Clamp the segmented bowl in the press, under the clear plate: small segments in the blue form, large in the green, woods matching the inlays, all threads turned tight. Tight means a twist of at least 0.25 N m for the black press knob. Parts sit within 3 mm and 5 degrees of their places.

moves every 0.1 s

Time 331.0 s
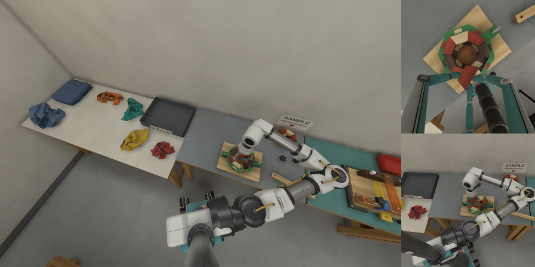C560 R565719329502600500500500400025t500474699i510511697m489511697e637654280

R531540466500495502500
R518541480i495490497
R507532491500498500500
R502519497
R500508499
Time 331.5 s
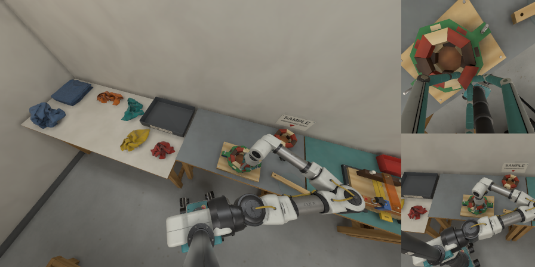C560 R573734320500600500505500400025t500474699i510512697m490511697e640655262

Re500506496
hold
hold
hold
hold
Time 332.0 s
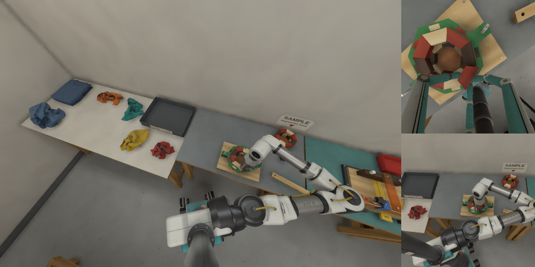C560 R574735320500600500505500400025t500474699i510511697m490511697e640656262

R497500498501500496500
R495502497503500493500
R494507496505499490500i496489497m506490497
R494509496505499490500
R495509497504500493500
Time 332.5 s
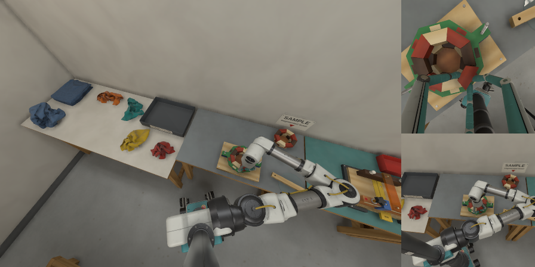C560 R573738320511599505506505400025t500474699i510511697m490511697e640656268

R497506499i494491497m506491497
R499503501
R499500502
R499499502
R499499502
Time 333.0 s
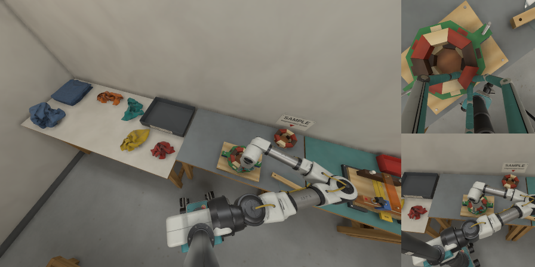C560 R573739321512599506506506400025t500474699i510511697m490511697e639656271

R499502501
R499505499
R499507499
R499506498
R499504498
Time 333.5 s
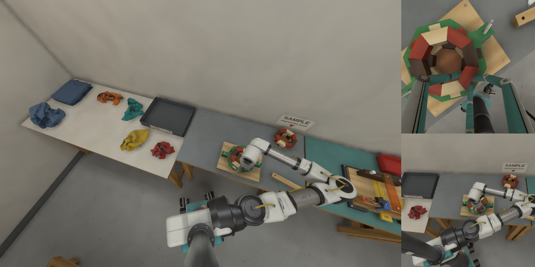C560 R573741321512599506506506400025t500474699i510511697m490511697e639656272

R499502498
R499502498
hold
R499501498
hold
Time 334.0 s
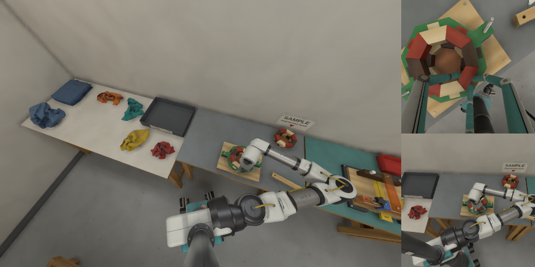C560 R573742321512599506506506400025t500474699i510511697m490511696e639656272

R499500499
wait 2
R499499499t500508498i497495498m502496499
Rt500499500i500499500m500499500
R499498498i501500500m499500500
R499496498t500499500i502501500m498501500
R499490498t500499500i503501500m497501500
R499481499t500498500i503501500m497501500
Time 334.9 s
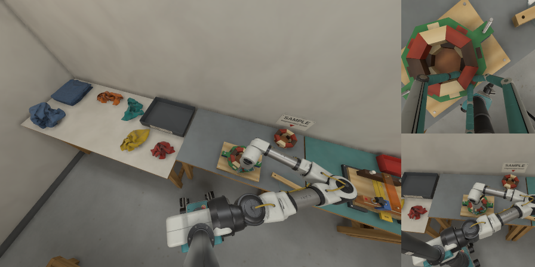C560 R573742320512599506506506400029t500471699i511512697m489512696e639656271

R502464498t500491500i513505502m487505502
R509451496500502500500t500487500i519508502m481507502
R525454490500505501500t500483500i523509502m477509502
R541468484500508502500t500485500i520508501m480508501
R558483479500512503500t500491500
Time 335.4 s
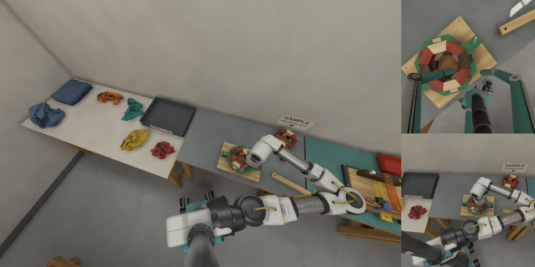C560 R580726318511599506501506400076t500452699i536522699m464522699e641655258

R569492476500514503500t500498500
R575497474499515503500t500502500
R576499474500516503500t500502500
R577499474500516503500
R577500474500516503500
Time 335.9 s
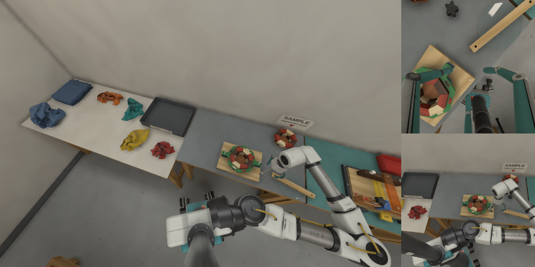C560 R611724308506600504479505402085t500450699i542525700m458524699e635654221

R577506474499515503500
R577515475499515503500
R576529475499516503500
R574542475499516502500
R566551478499514501500
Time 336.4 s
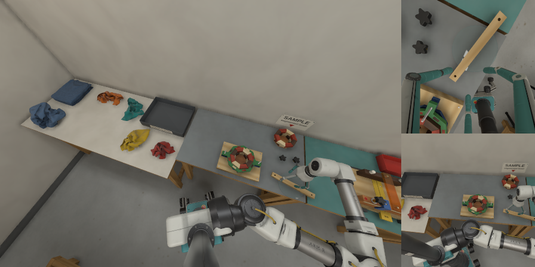C560 R644733297501600501457501410085t500450699i542525700m458524699e628653208

R554554481499511501500
R535546488499507500500
R519535493
R507520498500502499500
R501509500
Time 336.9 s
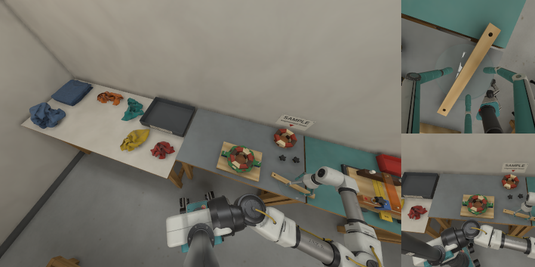C560 R659751291499600500447500415085t500450699i542525700m458524699e629656209

hold
hold
R498499500
Re494553497
hold
hold
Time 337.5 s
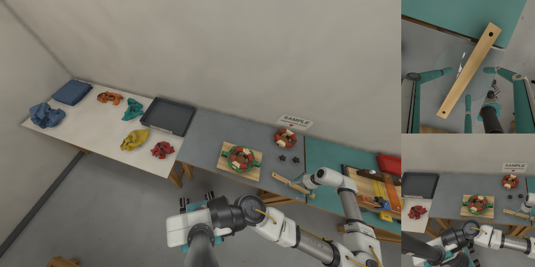C560 R659752291500600500447500415085t500450699i542525700m458524699e629656209

hold
R499499501
R499499502
R498499503
hold
R498498501
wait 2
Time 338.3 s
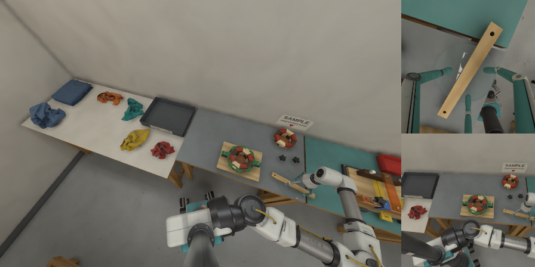C560 R659752292500600500447500415085t500450699i542525700m458524699e629656210

R499499500
R499504500t500506500i495497500m505497500
R499512500t500511500i490494500m510494500
R499515500t500512500i490494500m510494500
Rt500512500i490494500m510494500
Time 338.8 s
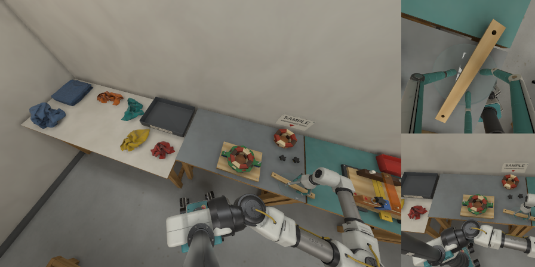C560 R659756292500600500447500415063t500462699i533519700m467519699e629657210

Rt500512500i490494500m510494500
Rt500512500i490494500m510494500
Rt500512500i489494500m510494500
Rt500501500i499499500m501500500
Rt500509497i490493496m510493497
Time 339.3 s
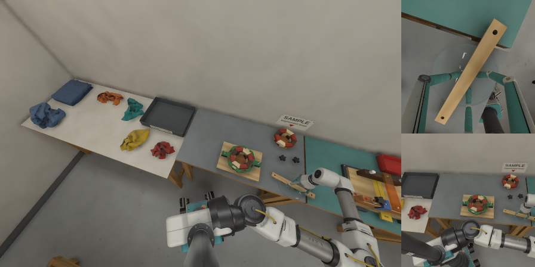C560 R659757292500600500447500415041t500473700i522515700m477515700e630657211

Rt500519493i479485491m521486491
R499497500t500526491i472481488m528481488
R499493500i479482490m521482490
R498482500t500529490i485480492m514480493
R497467501t500527491i490480494m510480494e499495498
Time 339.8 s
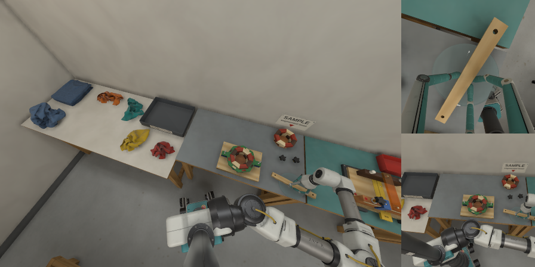C560 R659754291500600500447500415026t500474699i509512696m490512696e629656210

R492450504500499500500i491479494m509479494e498490496
R483436509i492478494m509478494e499486499
R468430517500497500500e501482503
R451429526500496500500i494479494m507478494e505484512
R438438533500495500500e509486520
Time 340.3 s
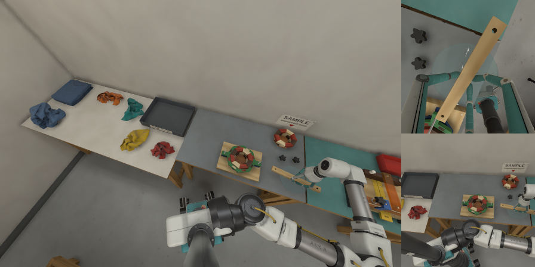C560 R647727298500600501450501414026t500472699i510510696m490510696e628650209

R430451536499495500500i495479495m505478494e513490528
R427468537499495500500e516495537
R427483538500495500500t500530491i497479496m504478495e517499544
R427493538500495501500i498478496m503478495e518504550
R427497538500494501500e517505558
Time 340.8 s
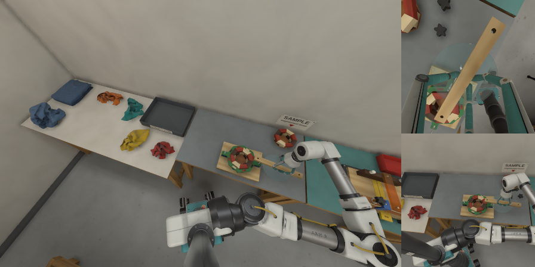C560 R617717314501600500456500410026t500471699i511509697m489509697e635647225

R426498538500494501500e515506566
R426498538500494501500e512507571
R427498537500495501500e507511577
R428498537500495500500
R434500533501495500500
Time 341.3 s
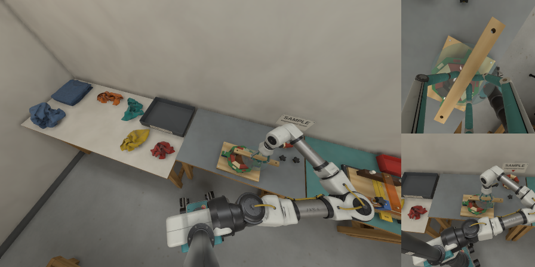C560 R587717330500600499464500407026t500471699i511509697m489509697e640651257

R445502527501496501500
R461510518
R478522509
R490526502500499500500
R497519500
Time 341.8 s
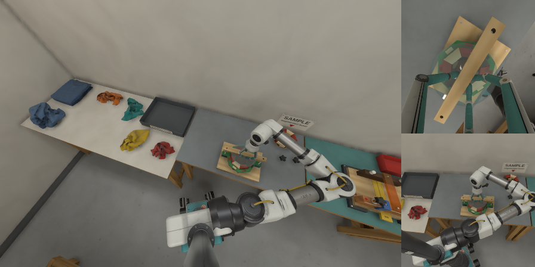C560 R575725337500600499467500406026t500471699i511509697m489509697e638654275

hold
hold
Rt500532490m502479495
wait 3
R499498498
R499498497
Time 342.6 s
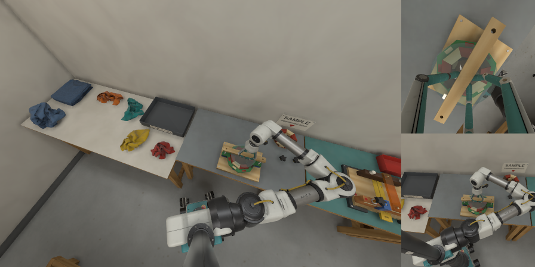C560 R575726337500600500467500406026t500471699i511509697m489509697e638654275

hold
hold
R499497498
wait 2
R499500498501500500500
R499502497502501500500
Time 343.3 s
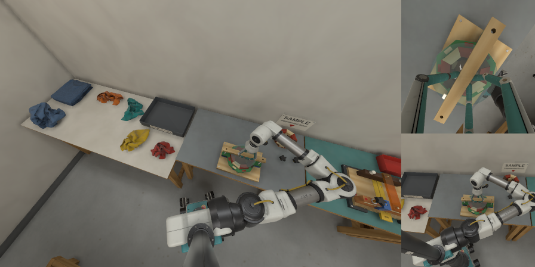C560 R575726336500600500467500406026t500471699i511509697m489509697e638654275

R498504496503501501500
R498505495504501501500
R498507496
R499508497
R499508498
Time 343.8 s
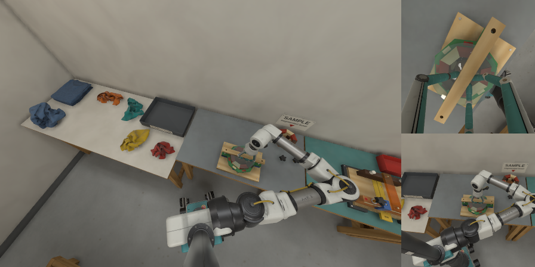C560 R574730336499600504466503406026t500471699i511509697m489509697e639654272

R499508499
hold
Rt500533489i498479495
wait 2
R499500498
R499502498
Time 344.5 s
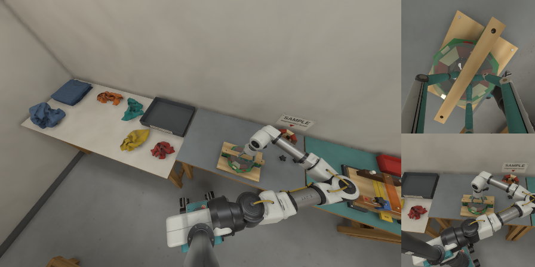C560 R574732335499600504466503406026t500471699i511509697m489509697e639654272

R499505499
R499508499
R499508499
R499507499
R499505499
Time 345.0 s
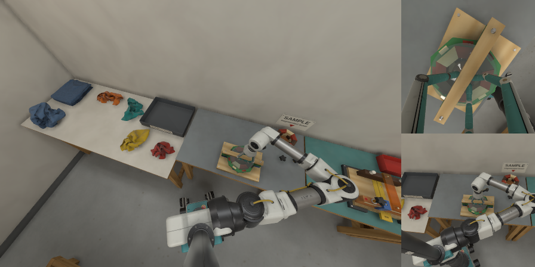C560 R574736335499600504466503406026t500471699i511509697m489509697e639654272

R498504498
hold
hold
R499499499
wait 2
Rt500517495i497493498m503493498
Rt500499500i500499500m500499500
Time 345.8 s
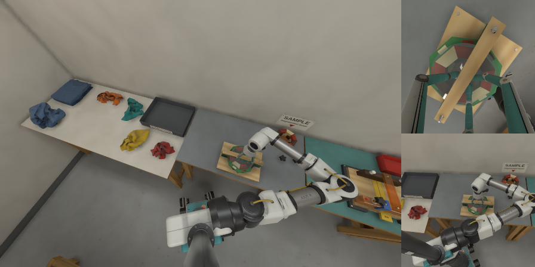C560 R574737336499600503466503406026t500471699i511509697m489509697e639654273

Ri501500500m499500500
Rt500498500i502500500m498500500
Rt500499500i503501500m497501500
R499497499t500498500i503501500m497501500
R499489498t500492500i516506502m484507502
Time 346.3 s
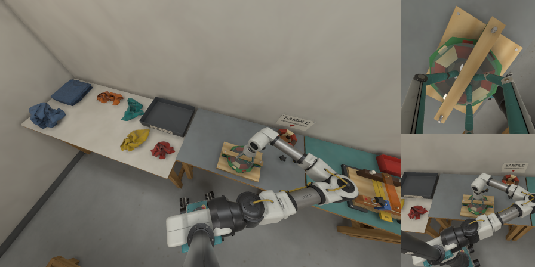C560 R574737336499600504466503406034t500466699i514511697m486512697e639654272

R500478498t500487500i521509502m480509502
R503463499500498500500t500485500i522510502m478510502
R509455500500494500500t500491500
R525464500500485499500t500498500i507503500
R542479499500476499500t500503500m497501500e505494463
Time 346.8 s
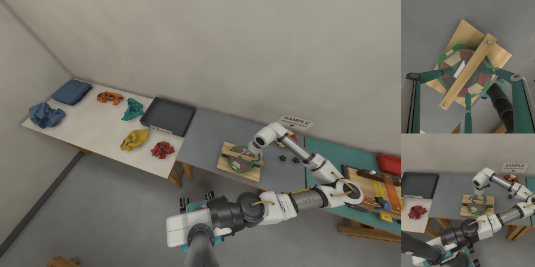C560 R580723336499600504476503403078t500452699i538522699m462522699e640652269

R561491499499467499500e504494456
R572497499499460498500e503495454
R578499500500456498500t500501500
R580499500500455498500
R580498500500454498500
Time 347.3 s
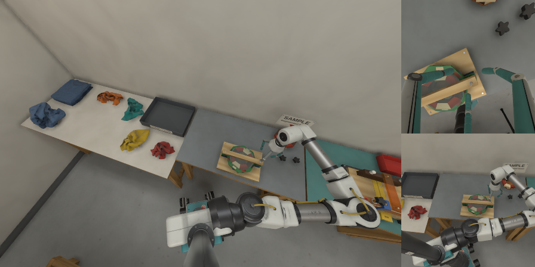C560 R611722336499600502535502406078t500454699i539522699m461523699e640650251

R580498500500454498500e499498479
R580499500500454498500e499499488
R580500500500454498500e500503495
R580503500500454498500
R580509500500454498500
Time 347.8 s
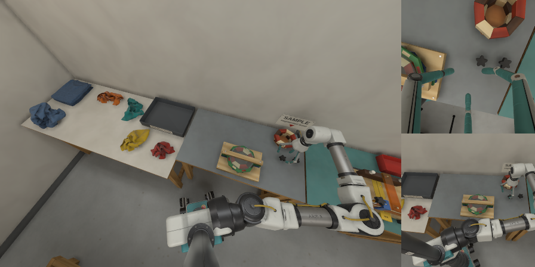C560 R646723337499600501586501449078t500454699i539522699m461523699e640650246

R580522500500454499500
R578535501500455499500
R571547501500459498500e501510528
R561552500500465498500e500513530
R543547499500475498500e500514528
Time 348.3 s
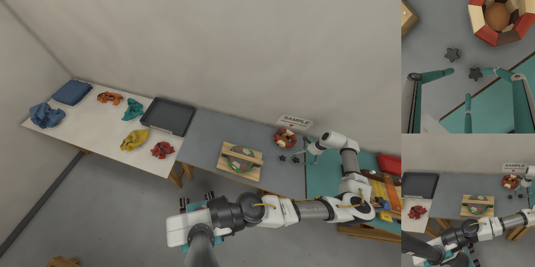C560 R677741336499600500600501506078t500455699i539522699m461523699e640652254

R525537500501485498500
R510523500501492498500
R502511499
hold
R498500499500500500500
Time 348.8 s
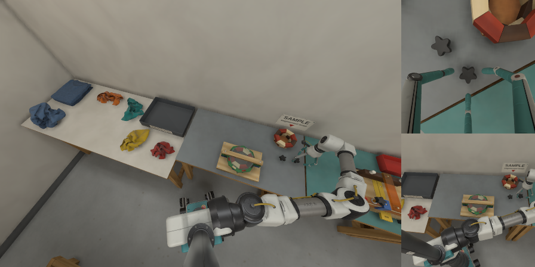C560 R681749337500600500599500516078t500455699i539522699m461523699e640654258

hold
R498499499
hold
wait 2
R498508499t500503500i498499500m502499500
R498517500t500508500i493496500m507496500
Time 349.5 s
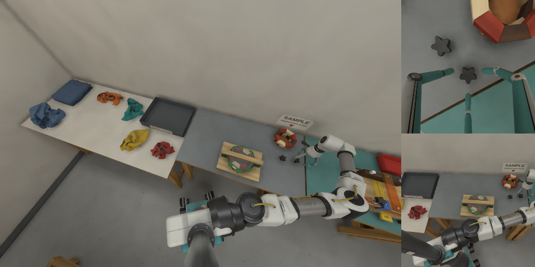C560 R681750337500600500599500516077t500455699i539522699m461522699e640654259

R498516500t500512500i490494500m510494500
Rt500512500i490494500m510494500
R499501499t500512500i490494500m510494500
Rt500512500i490495500m510494500
Rt500505500i490495500m510494500
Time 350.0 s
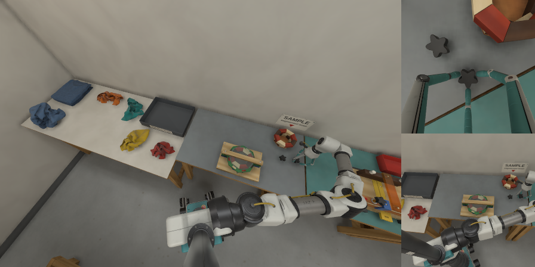C560 R681754337500600500599500516046t500472699i526514699m474515699e640654260

Rt500506499i493496499m507496499
Rt500513496i484491495m515491495
R498498499t500522492i475486490m524487490
R497495499t500522492i473485489m526486489
R495489499500499500500t500520493m526485489
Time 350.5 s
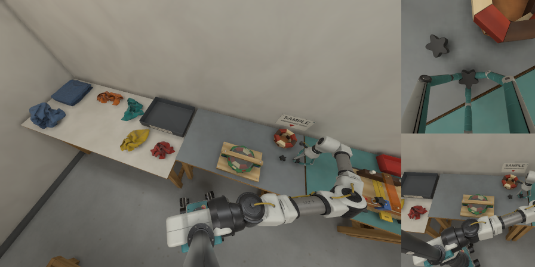C560 R681754337500600500599500516031t500480698i520512699m480512699e640654260

R486474498500493500500t500518495m526484489
R473459496500486500500m526483489
R453443495501475500500
R437434493501465500500e500492469
R426433492501458500500e499495472
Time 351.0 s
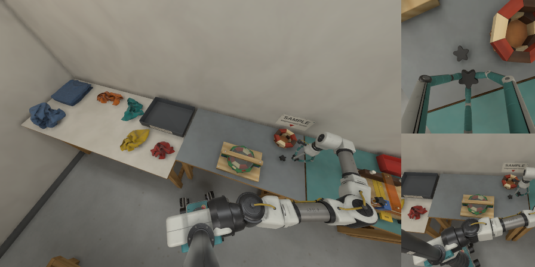C560 R671740336500600501594500535031t500479698i519511699m480511699e639651250

R421440492500455500500
R419457492500454500500
R418473492500453500500i474487490
R417487492500453500500e500502497
R418495492500454500500
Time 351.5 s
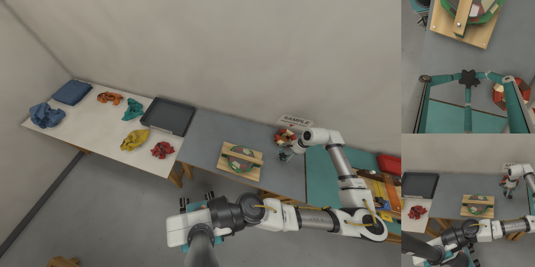C560 R634720333501600502546497589031t500479698i519511699m480511699e639649242

R424498493500458500500
R434500494500463500500
R453503495499473501500
R471507497499483501500
R487507498
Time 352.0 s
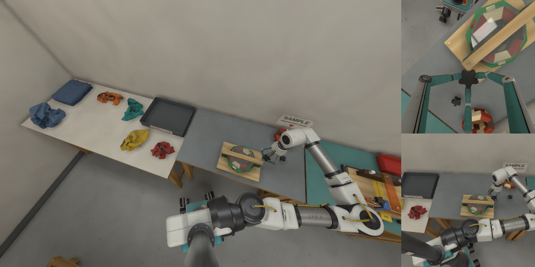C560 R610721331501600502498498600031t500479698i519511699m480511699e640650246

R494506498
hold
hold
Rt500518495i473488490
hold
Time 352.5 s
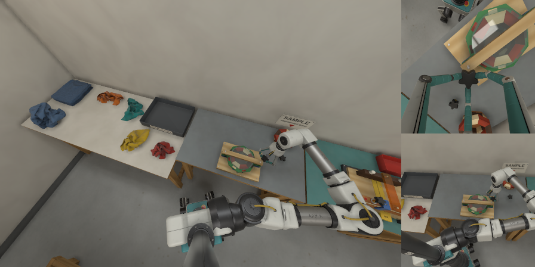C560 R608723331500600502496498600031t500479698i519512699m480511699e640650247

hold
R497499498m527485489
R494499497
R490499494
R488499493e500503496
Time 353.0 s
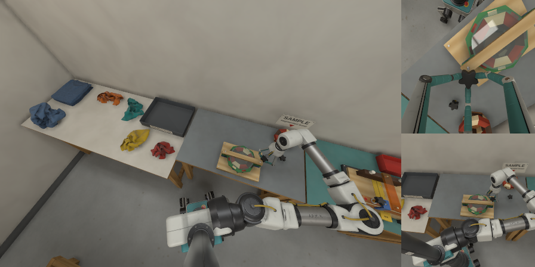C560 R607724330500600502496498600031t500479698i519512699m480511699e640650246

R490502494
R493505496
R497508498
R498510499
R499509499
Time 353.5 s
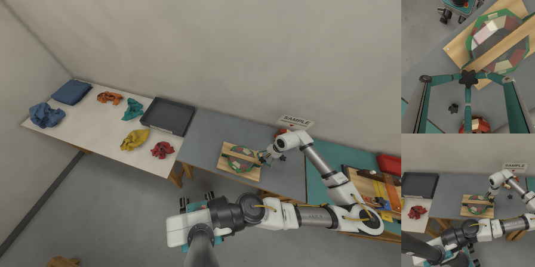C560 R604725329500600502496498600031t500479698i519512699m480511699e640650246

R498506499
R499503499
Rt500517495m528486489
hold
hold
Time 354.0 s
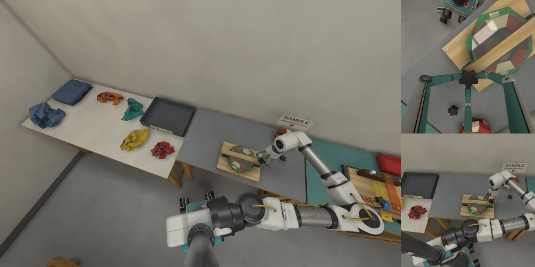C560 R604728329500600502496498600031t500479698i519512699m480511699e640650246

R499499500500510500500
R500499500499523500500
R500499499499541500500e500502502
R500499498499555501500
R500499498499565501500
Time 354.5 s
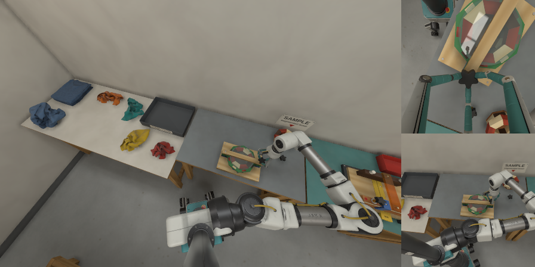C560 R605728329500600501544499590031t500479698i519511699m481512699e640650247

R499499497499569501500i472490489m527485488
R498499497499570500500e500500498
R498499497500571500500
R498499497500570500500
R497499498500570500500e500500498
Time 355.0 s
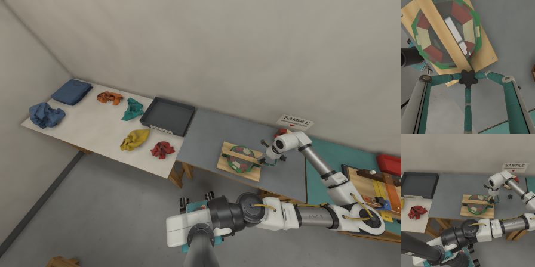C560 R604728328500600500600500509031t500479698i519511698m480511698e640649246

R497499498500570500500
R497499499500571500500
R496499499500571500500e500500500
R496499500500570500500e500501501
R497499500500570500500e500503501
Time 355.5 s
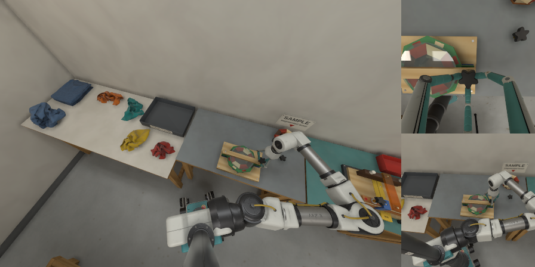C560 R603728328500600500558500419031t500479698i518511698m480511698e640649247

R497499501500570500500
R497499501500570500500
R497499502500570500500
R498499502500571500500e500500503
R498499502500571500500
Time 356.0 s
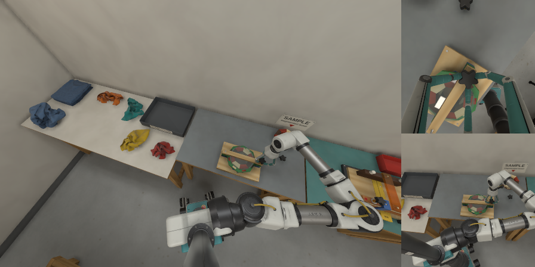C560 R602728328500600500469500405031t500479698i518512698m480511698e640649248

R499499502500570500500
R500499502500570500500e500500501
R500499502500570500500
R500499502500570500500
R501499502500570500500e501501498
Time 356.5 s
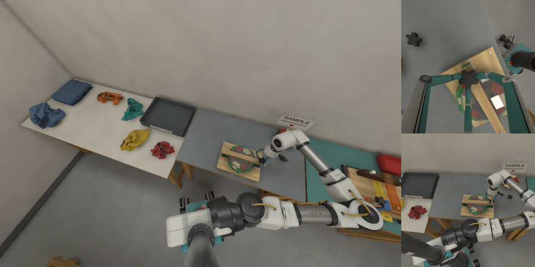C560 R603728330500600500401500489031t500479698i519511698m480511698e640649249

R501499501500570500500
R502499501500570500500
R502499500500568500500e500501497
R501499500500558500500
R501499500500544500500
